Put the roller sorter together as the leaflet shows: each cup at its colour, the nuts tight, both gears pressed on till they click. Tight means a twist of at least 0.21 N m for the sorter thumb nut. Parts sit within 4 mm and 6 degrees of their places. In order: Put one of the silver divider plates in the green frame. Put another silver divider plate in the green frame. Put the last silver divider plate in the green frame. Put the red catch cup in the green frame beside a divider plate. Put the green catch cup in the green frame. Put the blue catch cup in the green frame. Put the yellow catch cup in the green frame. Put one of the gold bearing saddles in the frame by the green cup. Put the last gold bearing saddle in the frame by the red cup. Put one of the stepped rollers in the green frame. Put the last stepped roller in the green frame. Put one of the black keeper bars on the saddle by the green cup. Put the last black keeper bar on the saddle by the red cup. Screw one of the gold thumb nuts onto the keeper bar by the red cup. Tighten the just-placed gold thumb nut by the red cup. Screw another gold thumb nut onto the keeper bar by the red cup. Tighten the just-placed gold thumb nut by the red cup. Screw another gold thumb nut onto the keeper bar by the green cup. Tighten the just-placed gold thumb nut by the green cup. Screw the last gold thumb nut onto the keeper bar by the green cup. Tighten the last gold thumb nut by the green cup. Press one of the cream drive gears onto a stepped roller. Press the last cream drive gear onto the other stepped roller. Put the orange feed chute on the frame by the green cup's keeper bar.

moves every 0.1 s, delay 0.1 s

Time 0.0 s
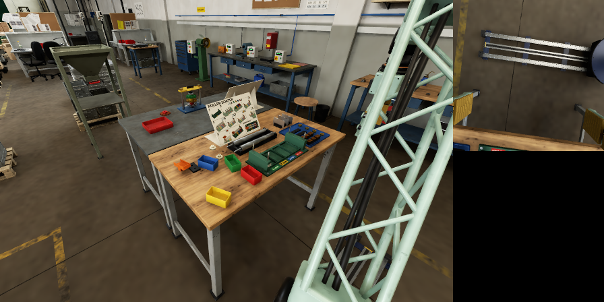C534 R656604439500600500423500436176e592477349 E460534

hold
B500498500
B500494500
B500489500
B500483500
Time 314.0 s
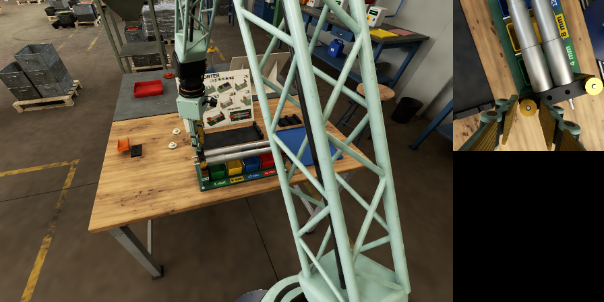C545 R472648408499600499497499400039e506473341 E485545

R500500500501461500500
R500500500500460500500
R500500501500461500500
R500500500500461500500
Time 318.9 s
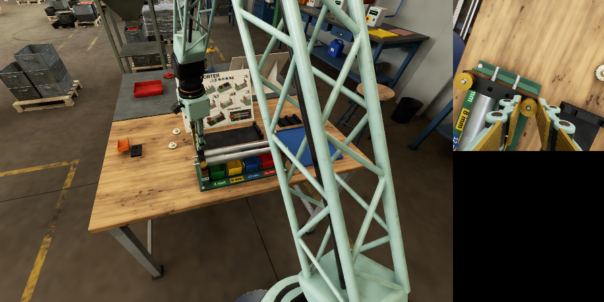C545 R472649408500600500465500594028e505473341 E485545

R500500500500540500500
R500500500500539501500
R500500500500539501500
R500500500500540500500
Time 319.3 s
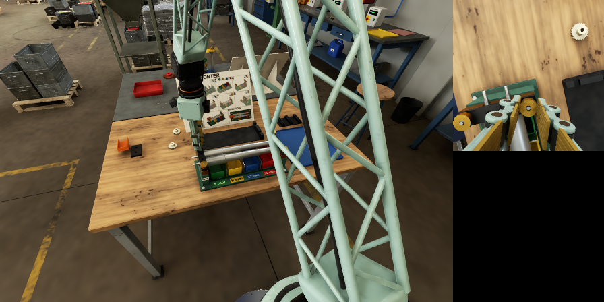C545 R472649408500600500525500597028e506473341 E485545

R500500500500540500500
R500500500500538500511
R500500500500529500500
R500500500500517500500
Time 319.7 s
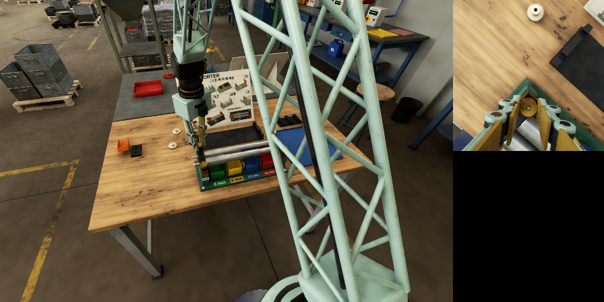C545 R472649408500600500570500572035e505473341 E485545

R500500500500499500500
R500500500500482500500
R500500500500470500500
R500500500500463500500
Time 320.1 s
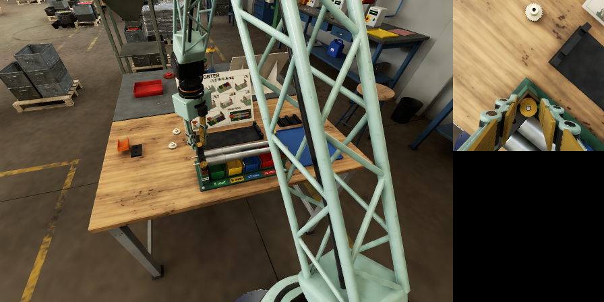C545 R472649408501600500557500582039e505473341 E485545

R500500500500460500500
R500500500500460500500
R500500500500460500500
R500500500500461500500
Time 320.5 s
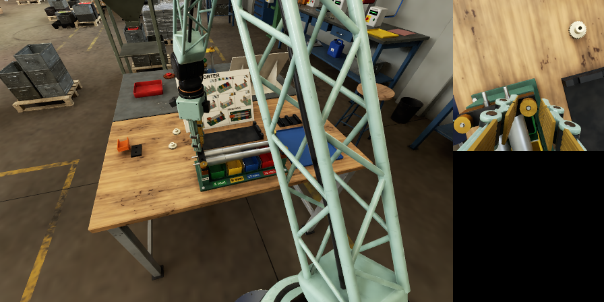C545 R472649408500600500506500600039e505473341 E485545

R500500500500461500500
R500500500500460500500
R500500500500461500500
R500500500500461500500
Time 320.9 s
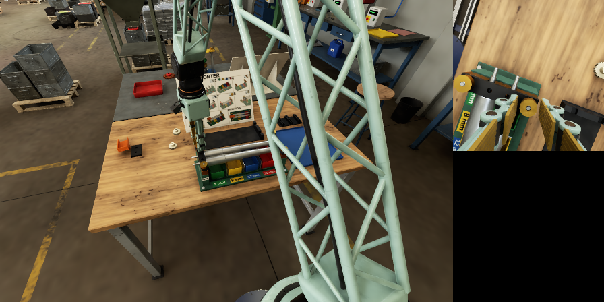C545 R472649408500600501447500585039e506473341 E485545

R500500500500460500500
R500500500500460500500
R500500500500461500500
R500500500500461500500
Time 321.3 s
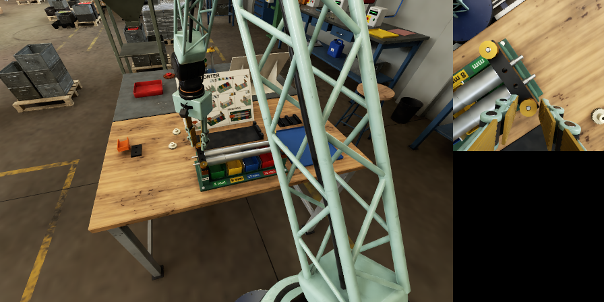C545 R472649408500600501405499532039e506473341 E485545

R500500500500460500500
R500500500500460500500
R500500500500461500500
R500500500500461500500
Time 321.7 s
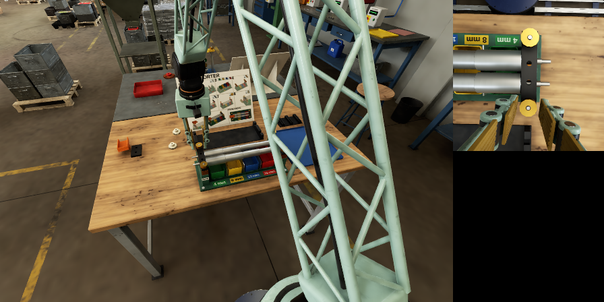C545 R472649408499600500404499471039e506473341 E485545

R500500500500461500500
R500500500500460500500
R500500500500460500500
R501500500500461500500
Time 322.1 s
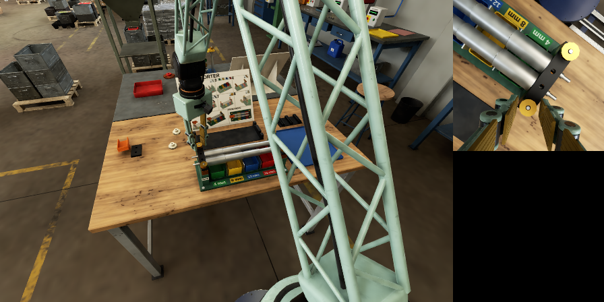C545 R472649408499600500433499426039e506473341 E485545

R501500500500460500500
R500500500500460500500
R500500500501461500500
R500500500501461500500
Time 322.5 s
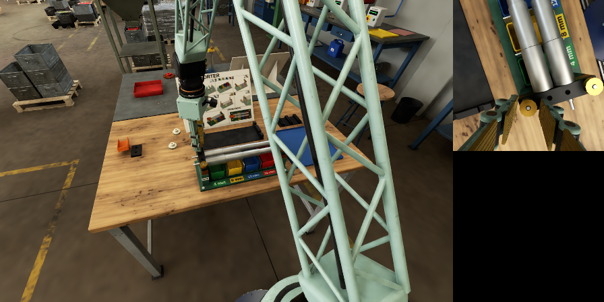C545 R472649408499600499489499401039e506473341 E485545

R500500500500460499500
R500500501500460499500
R500500500500460500500
R500500500500461500500
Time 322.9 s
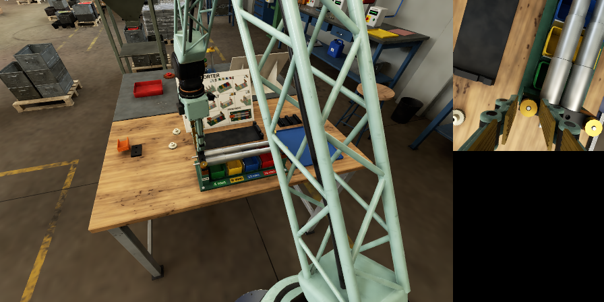C545 R472649408500600500549500413039e506473341 E485545

R500500500500461500500
R500500500500460500500
R500500500500460500500
R499500500500461500500
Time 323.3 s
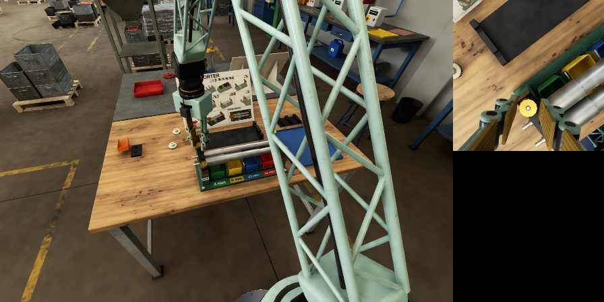C545 R472649408500600500593500464039e506473341 E485545

R500500500500461500500
R500500500500462500481
R500500500500471500500
R500500500500482500500
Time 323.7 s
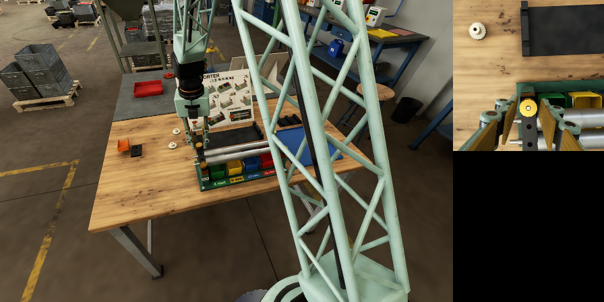C545 R472649408500600500599500514039e505473341 E485545

R500500500500491500500
R500500500
hold
hold
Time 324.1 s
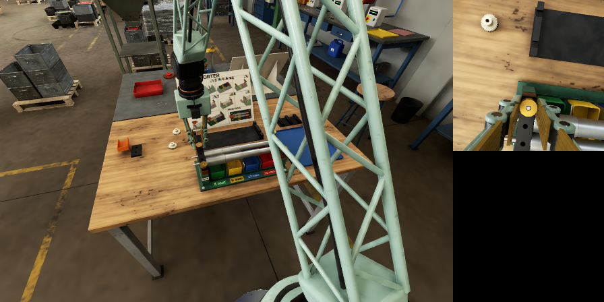C545 R472649408500600500597500526028e505473341 E485545

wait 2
R500500500500510500500
R500500500500521500500
R500500500500530500500
R500500500500537500500
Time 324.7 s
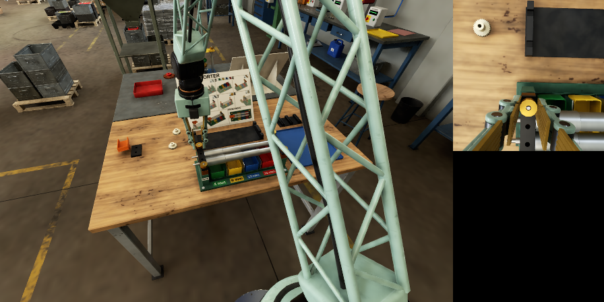C545 R472649408500600500600500504028e505473341 E485545

R500500500500540500500
R500500500500539500500
R500500500500539500500
R500500500500540500500
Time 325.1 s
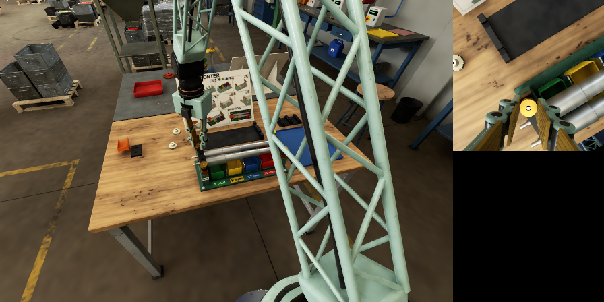C545 R472649408500600500584500446028e506473341 E485545

R500500500500540500500
R500500500500540500500
R500500500500539500500
R500500500500539500500
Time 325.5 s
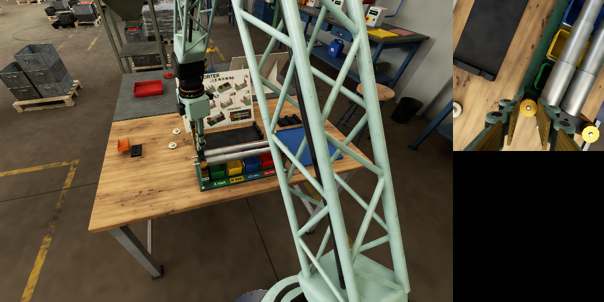C545 R472649408500600499544499410028e506473341 E485545

R500500500500540500500
R500500500500540500500
R500500500500539500500
R500500500501539500500
